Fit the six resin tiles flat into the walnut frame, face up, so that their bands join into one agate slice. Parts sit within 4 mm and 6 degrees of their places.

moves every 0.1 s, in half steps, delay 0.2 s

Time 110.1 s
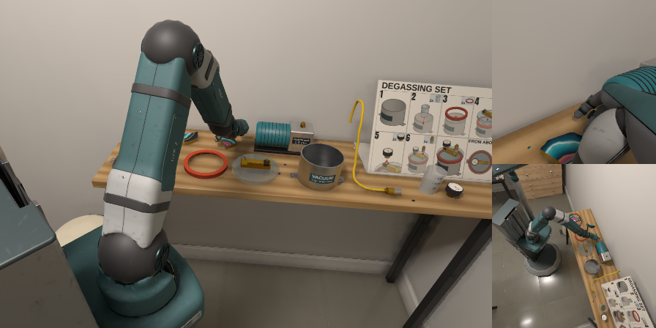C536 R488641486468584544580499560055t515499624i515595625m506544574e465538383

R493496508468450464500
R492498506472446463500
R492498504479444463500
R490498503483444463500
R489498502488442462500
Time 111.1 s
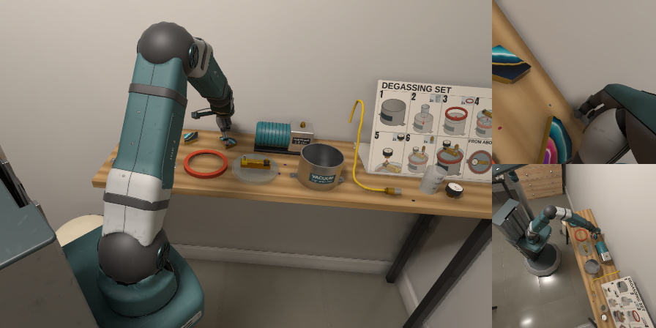C536 R486640487531595505483500599055t515499624i515595625m506544574e462539386

R491502495516456455500
R493506496515464461500
R495512496514476471500
R497516497511484480500
R499520497506492489500
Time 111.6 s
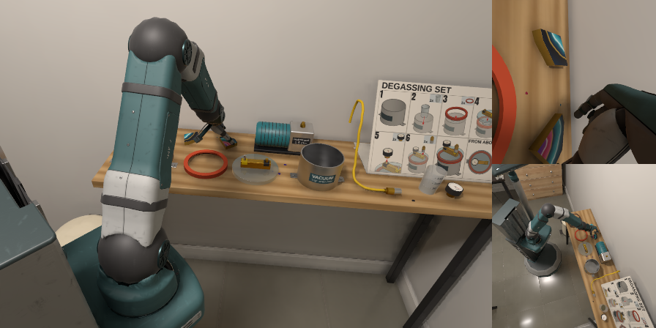C536 R485641487555578530452500588055t515499624i515595625m506544574e460538384

R500520500
R500518500
R500512500
hold
hold
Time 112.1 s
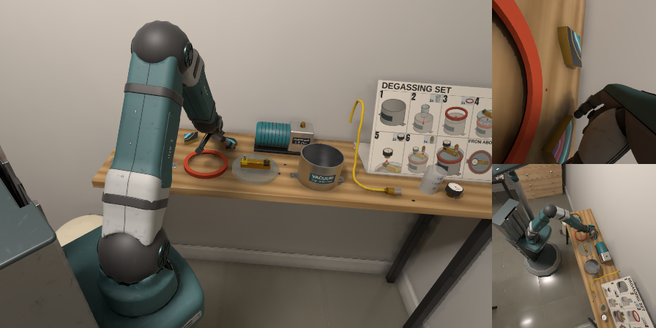C536 R485646487558574534449500586055t515499624i515595625m506544574e460539386

hold
Rt500514500i500486500
hold
Rt500513500i500487500
Rt500501500i501498500
Rt500501500m500500498
Rm500500497
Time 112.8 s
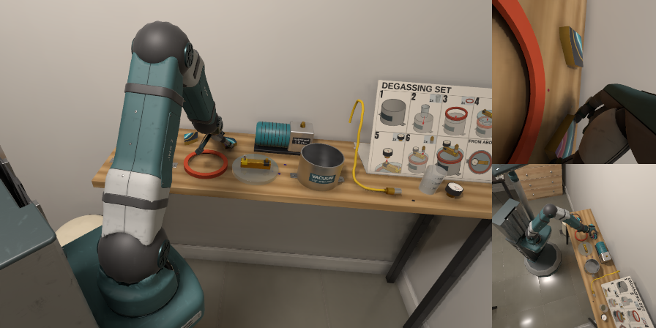C536 R485646487558574534449500586040t515509624i515584625m506544574e460540386

R502500501497502503500i500498500
R502498501495506509500t500503500i500497500m500500498
R504498501492512516500
R504496506487522525500
R506496508485530533500
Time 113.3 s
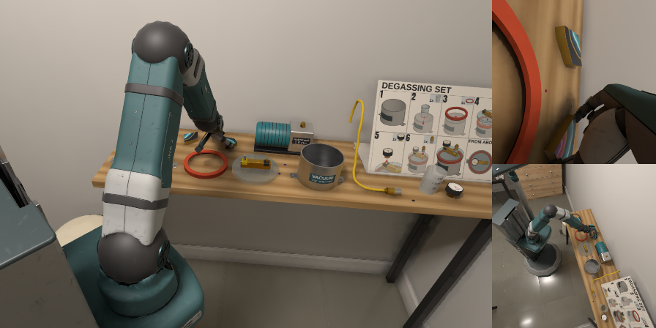C536 R485646487554579528454500589040t515508624i515584625m506544571e461539386

R506496506487534538500
R506496506490538537500
R506496506492540535500
R509498505495542534500
R509498505499544534500
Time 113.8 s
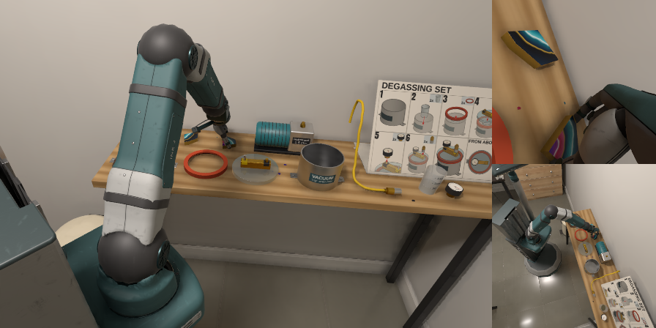C536 R486645487529596505485500599040t515509624i515584625m506544570e462541388

R508498503502544532500
R508498501503540528500
R506498500503532522500
R504500501503522516500
R504500501503514510500
